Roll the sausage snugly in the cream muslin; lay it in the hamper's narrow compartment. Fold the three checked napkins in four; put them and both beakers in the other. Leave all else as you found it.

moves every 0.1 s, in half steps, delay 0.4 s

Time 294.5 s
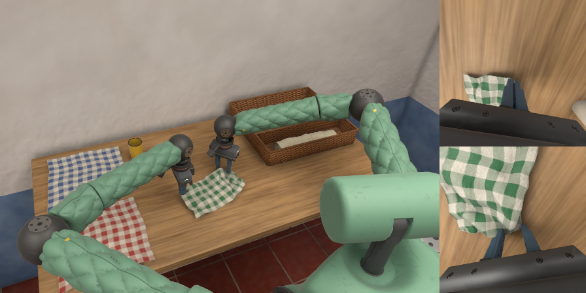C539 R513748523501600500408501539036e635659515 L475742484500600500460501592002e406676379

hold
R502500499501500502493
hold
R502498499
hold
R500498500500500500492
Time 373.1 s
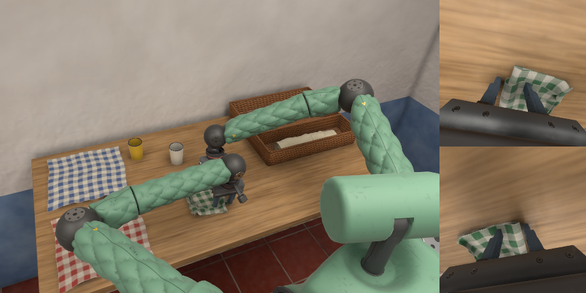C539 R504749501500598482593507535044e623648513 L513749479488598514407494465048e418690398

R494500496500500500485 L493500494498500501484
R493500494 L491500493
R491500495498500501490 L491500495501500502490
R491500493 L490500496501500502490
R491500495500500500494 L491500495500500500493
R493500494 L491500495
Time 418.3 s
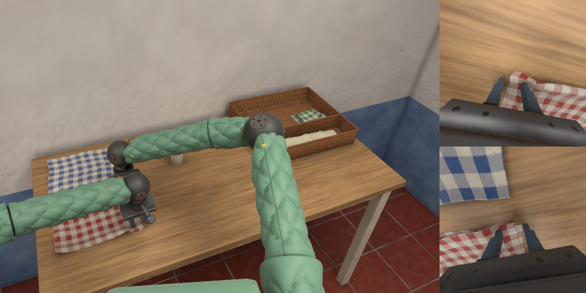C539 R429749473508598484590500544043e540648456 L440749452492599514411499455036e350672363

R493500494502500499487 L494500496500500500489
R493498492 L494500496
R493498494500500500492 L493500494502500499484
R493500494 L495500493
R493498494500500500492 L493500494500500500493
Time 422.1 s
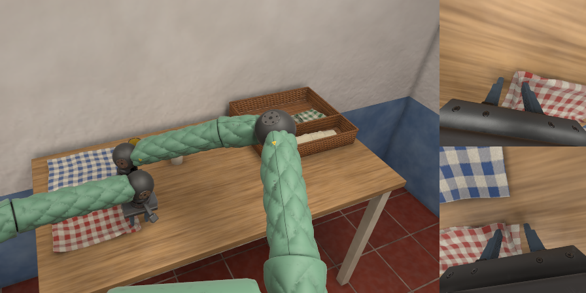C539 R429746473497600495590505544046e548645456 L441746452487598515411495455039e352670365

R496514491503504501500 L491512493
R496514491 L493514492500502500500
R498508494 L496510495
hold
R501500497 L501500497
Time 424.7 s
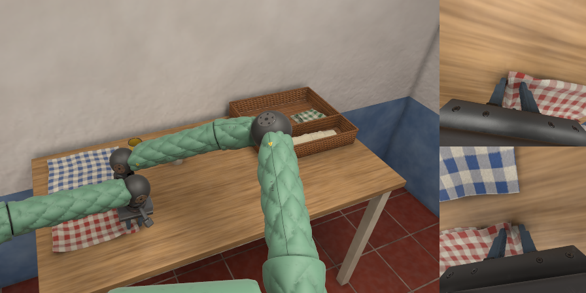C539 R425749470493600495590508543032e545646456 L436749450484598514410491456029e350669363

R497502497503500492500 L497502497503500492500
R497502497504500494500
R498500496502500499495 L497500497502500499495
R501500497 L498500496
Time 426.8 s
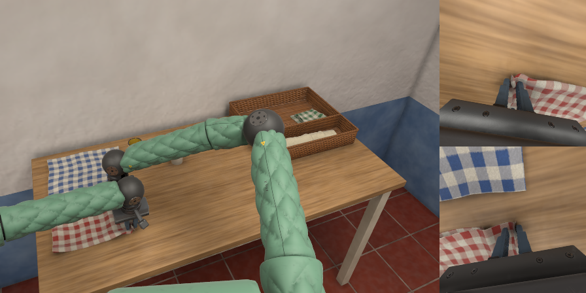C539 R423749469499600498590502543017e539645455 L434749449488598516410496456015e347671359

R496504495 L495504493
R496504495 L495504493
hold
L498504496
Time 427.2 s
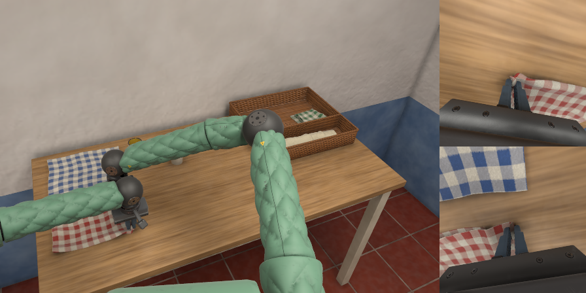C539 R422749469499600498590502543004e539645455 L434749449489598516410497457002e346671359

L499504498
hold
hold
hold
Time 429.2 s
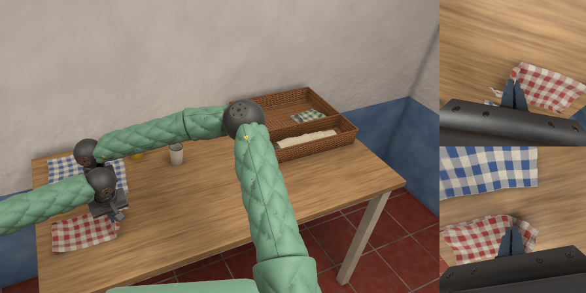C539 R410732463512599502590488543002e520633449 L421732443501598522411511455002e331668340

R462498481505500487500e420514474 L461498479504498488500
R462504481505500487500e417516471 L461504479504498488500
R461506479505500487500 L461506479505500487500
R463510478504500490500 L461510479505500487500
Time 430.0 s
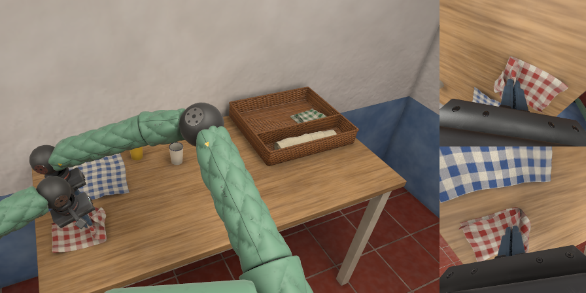C539 R391730455531595508586468541002e492633438 L402730434519594529416531455002e318675314

R478518488503500492500 L475520486505498491500e490526465
R481520491504500494500 L480522489503498492500e494522474
R485522491502500495500 L485522491502500495500e495522483
R489522494e462542485 L491522493501500497500e498522490
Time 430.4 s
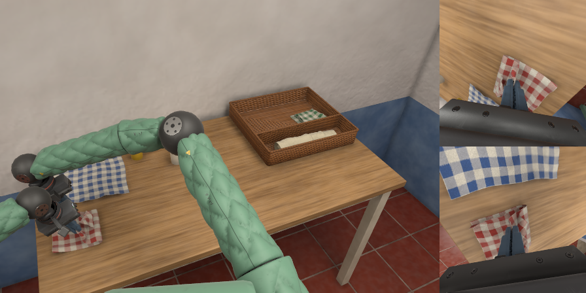C539 R384734451539592510583461539002e481637433 L395734430526591532420539455002e314680305

R493524494501500497500 L493524492501500497500e498522490
R497512497 L496516495501500497500
R500516496501500497500 L498514496
L502504499
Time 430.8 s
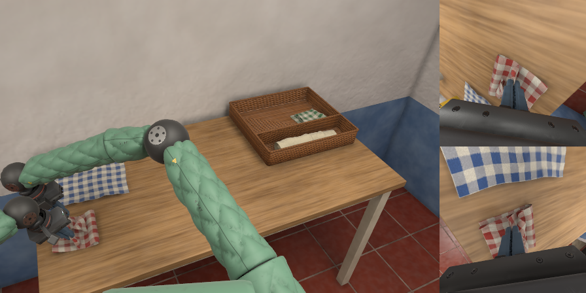C539 R380739449543590512581456538002e474643430 L390739428531589534422544456002e313684299

R502500499
hold
hold
hold
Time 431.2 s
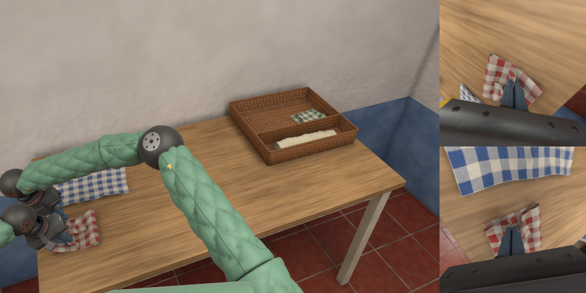C539 R378743449544589512581454538002e472644430 L389743427532588534423545456002e312685298

hold
R504496500 L504498500
hold
R504496500 L504498500
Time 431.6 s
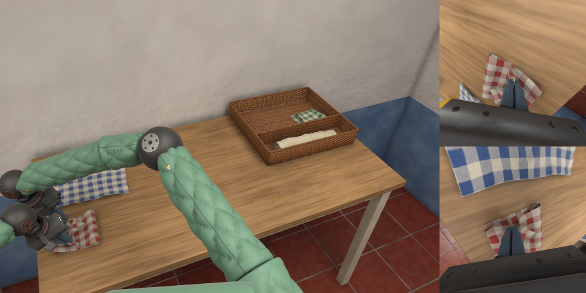C539 R379743449544589512581454538002e472644430 L389743427532588534423545456002e312685298

hold
hold
R496496495 L499496498
R490496491 L496496495
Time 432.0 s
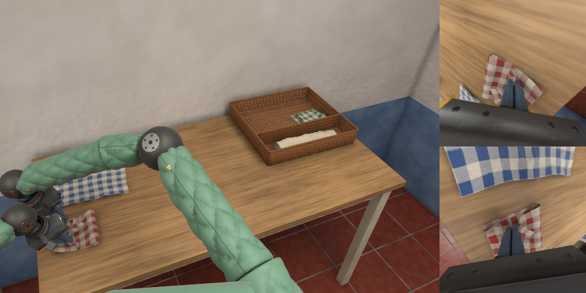C539 R379743449544589512581454538002e472644430 L389743428532588534423545456002e313685298

R487496490 L493496494
R488496492500500500511 L493498494500500500511
R491496495 L494496496
R493496494500500500524 L496494495500500500524
R493494494 L493492494
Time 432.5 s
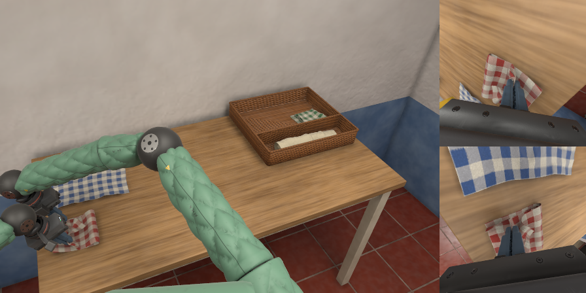C539 R377743448545589512581454538002e470645429 L389743427532588534423545456002e312685297

R493494494500500500503 L493492494500500500503
R493494494 L493494494
R493494494 L493494494
R493494492 L491494493
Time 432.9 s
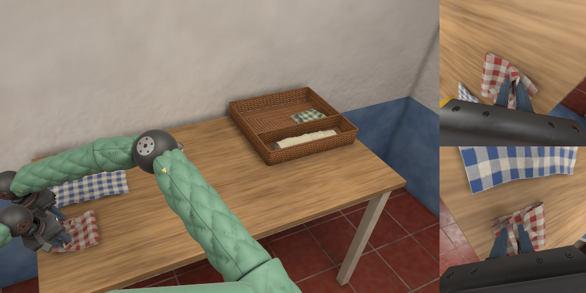C539 R375743447545589512580454538026e468646427 L387743426532588534423545456026e312685295

R490494491 L485494491
R485494489 L482496488
R480494489 L479494487
R479492487 L477492486
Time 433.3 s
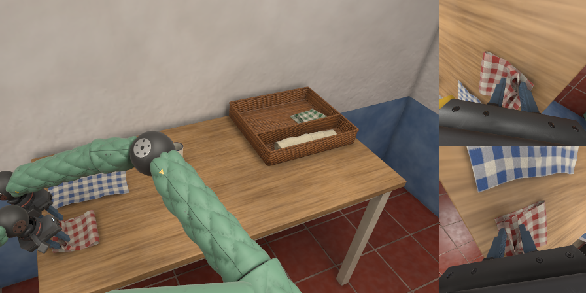C539 R372742446545589512580454538029e466646426 L385742425532588534423546456028e311685293

R482488488 L479488487
R488476492 L485478491
R493466494501500502503 L491464495500500500503e499486498
R502452499 L499452498
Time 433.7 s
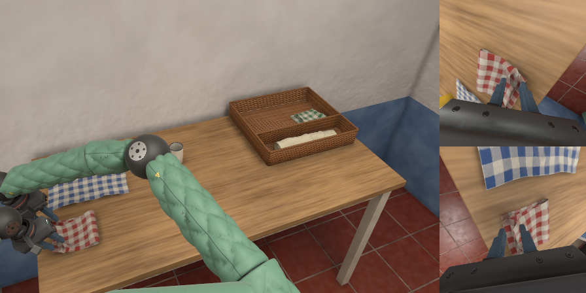C539 R368741443545589512580454538029e463648423 L380742423532588534423546456028e311685289

R509448501 L504446500
R507462501 L506464500
hold
R502498499
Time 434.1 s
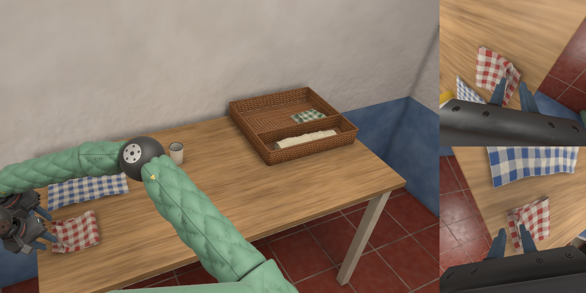C539 R365736442544589512581455538032e462645422 L376736421532588534423546456028e310682286

hold
hold
hold
hold
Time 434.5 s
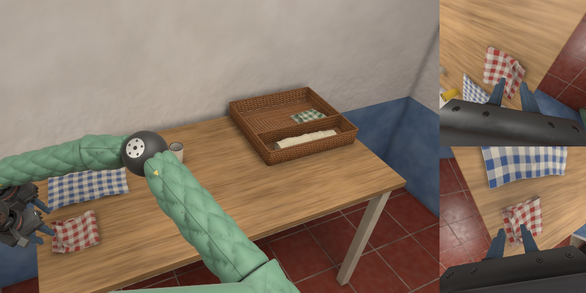C539 R366730442544589512581455538032e463643422 L377731421532588534423546456031e310681286

hold
R512492504498500505500 L514492503498500505500e505492522
R525488509493502509503 L527488508496502510503
R543484519489502515500 L541484516492504516500
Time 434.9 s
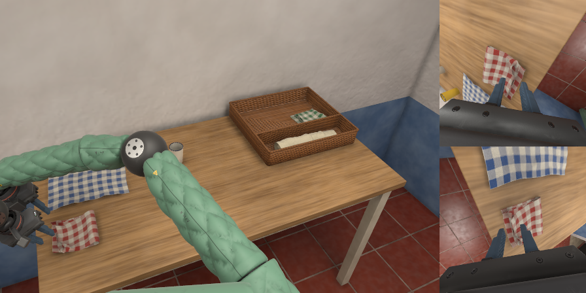C539 R366731442544589512581455538032e463642422 L377731421533588534423546456031e310681286

R551490520487502521504 L548488517489504522500
R553488524488502522500 L551486520490504523500
R550490523487502521500 L551492520489504522503e523476582
R550496523487502521500 L550496521489504522500e529472587
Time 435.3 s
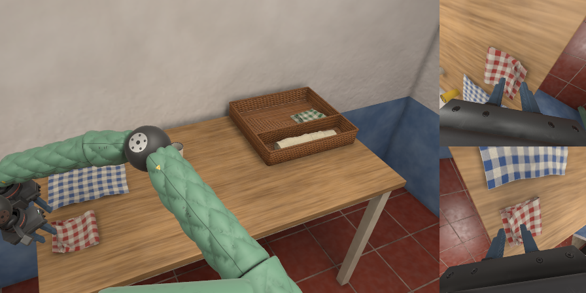C539 R369729444540591509583459538035e471639428 L380730423528590532420541456034e311677294

R554500526487502521500 L552502522489504522500
R554508527489502520503 L553508524489504522500
R555512529489500520500 L554512526489504522500
R552520526490500517500e565530536 L549518525491502521500
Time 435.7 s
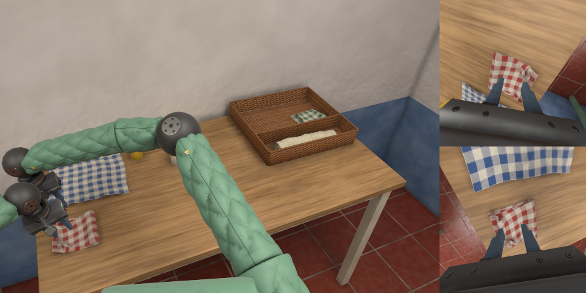C539 R380728449526597500588477541036e490637439 L391728427514596524414524456037e316670310

R546518522492500516500 L544520523494502518503
R535516516493500514500 L535516516495502513500
R527514513493500509500 L526514511496502510500
R514506507 L513504505
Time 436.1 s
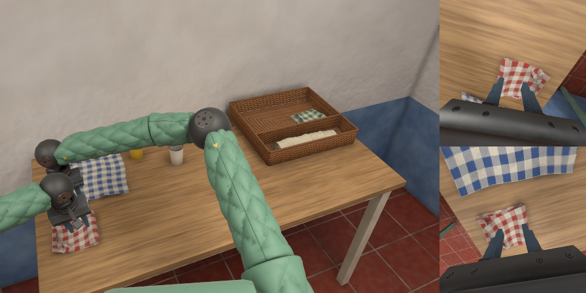C539 R391731455511599492591493541039e509640448 L402731432499599517410506457037e324666328

hold
hold
L502496499
R504496498
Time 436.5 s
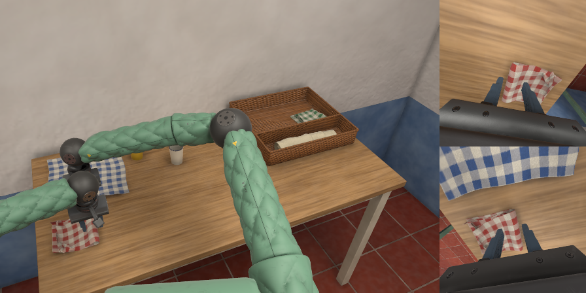C539 R398735458503599487591503541039e518643452 L408735436490599513409496458040e329665336

hold
hold
hold
R502496499501500502500
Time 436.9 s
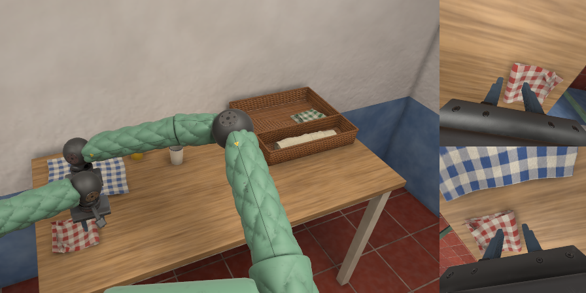C539 R398735458503599487591503541039e518643452 L408735436490599513409496458040e329665337

R501498497 L501500497
R499510498 L500510496
R497524497 L500524494
R494536496 L497534493498500501500e503518507
R494542496 L496542491
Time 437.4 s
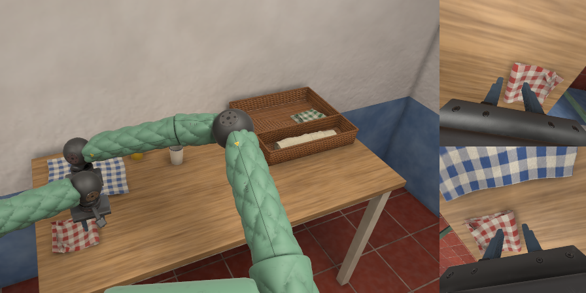C539 R398735459502599487591504541039e519643452 L408735436490599513409496458040e329665336

R497538497499500503500 L498538494
R501530497 L501532497
R504522498 L504522498
R504518498 L504516498501500502500
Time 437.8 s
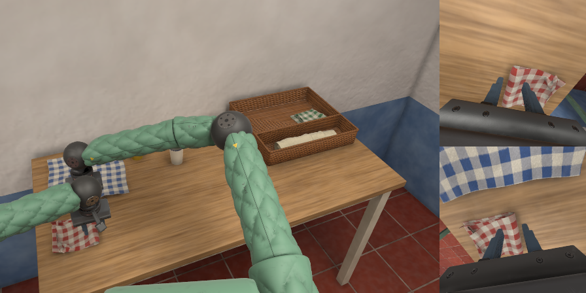C539 R397741458502599487591503541039e516647452 L408741435490599513409496458040e329668336

R502510499 L502510499
R502504499 L502506499
hold
R502500499
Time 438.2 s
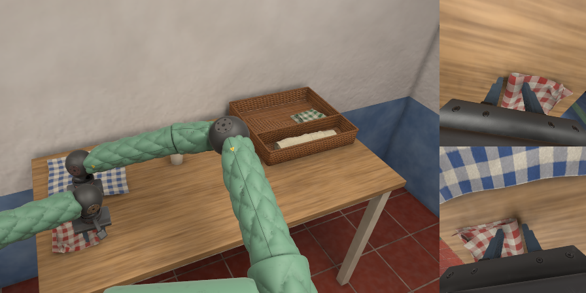C539 R397748458501599486591505541039e516651453 L407748434489599513409496458040e329672337

hold
hold
R499500498500500500494 L498500496500500500493
R496500495500500500488 L496500495500500500486
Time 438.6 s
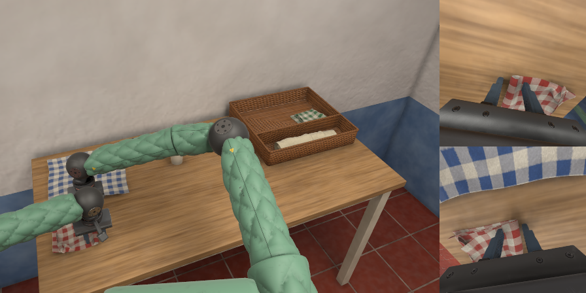C539 R397749458501599486591505541039e516651453 L407749435489599513409495458040e329672337

R493498494 L493500494
R494500496501500497492 L491498495500500500490
R496500495 L491500495
R495500493500500500493 L493500494500500500492
R493500494 L493500494
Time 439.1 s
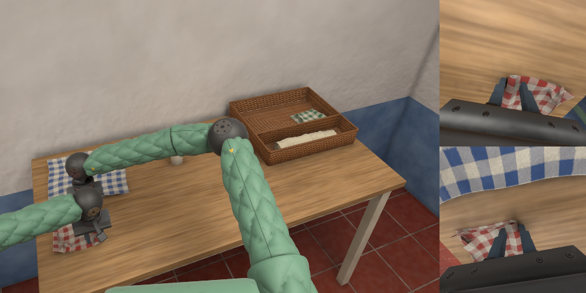C539 R395749457501599486591505541027e515651453 L406749434489599513409495458026e328672336

R493500494500500500495 L494500496500500500495
R493500494 L493500494
R493500494500500500495 L493500494500500500494
R493500494 L493500494498500501494
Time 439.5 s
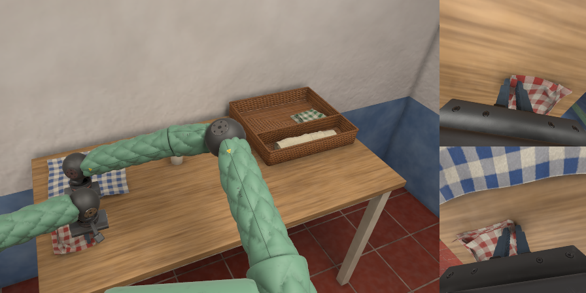C539 R394749457501599487591504541014e513652452 L405749433489599513409496458013e327672334

R494500496 L495500493498500501494
R497500497 L497500497500500500500
L499500498
hold
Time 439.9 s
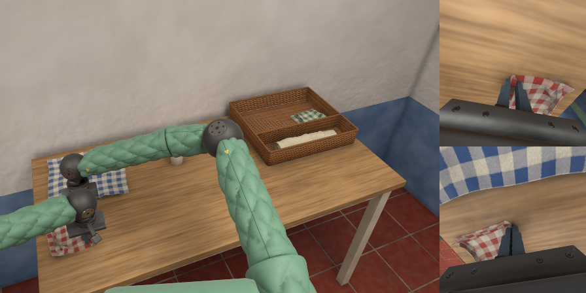C539 R392749456502599486591504541002e511652452 L403749432489599513409495458011e326672333

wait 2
R502488499 L501488497
R502476499 L500474500e501492502
R500460500499500498500 L500460500502500499500e499486498
R501448502498500496500 L500450500e498482496
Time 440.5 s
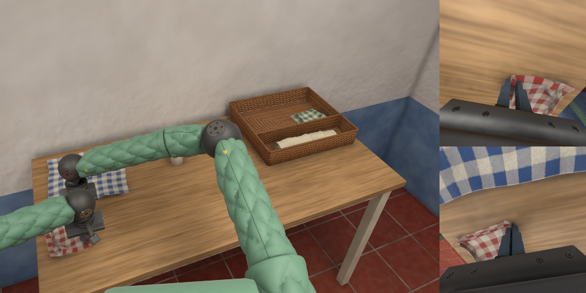C539 R392749455502599486591504541002e510652452 L402749432489599513409495458011e326673332

R500448500498500496500 L500448500502500499500e498484496
R500456500 L503454501501500497500
R501464502499500498500 L501464502
R501474502 L501476502
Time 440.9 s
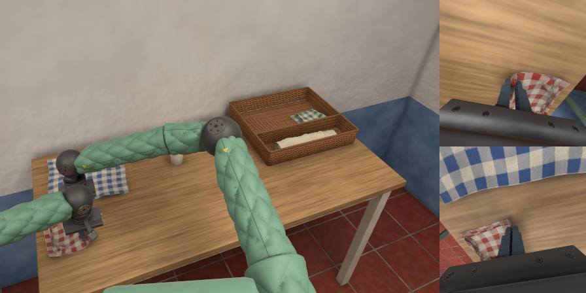C539 R391742456503599486591503541002e510648451 L401742432490599514409496458011e325669330

R502486499 L503486501
hold
hold
hold
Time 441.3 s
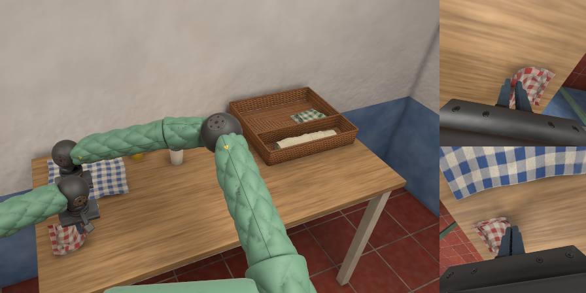C539 R391735456504599485591502541002e510645450 L401735433491599514409498458011e325666329

R503480501 L502480499502500499500
R501462502501500497500e484492492 L503462501
R502442506e485486491 L502442504
R503432507e488486492 L501434508
R503428512e488484492 L503428514499500498500
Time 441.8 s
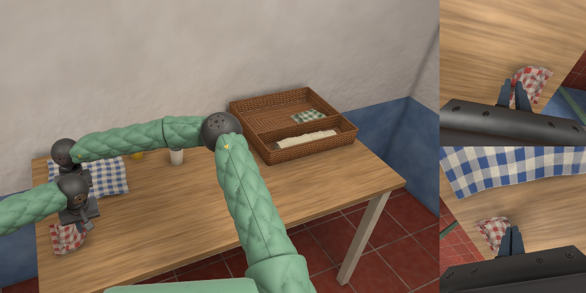C539 R391734456505599485591502541002e511644450 L401734433491599514409498458011e325665329

R502430516 L505428517
R502428521502500499500 L504428520502500499500
R505428522 L505428522e517472519
R510422529 L510424529e522468528
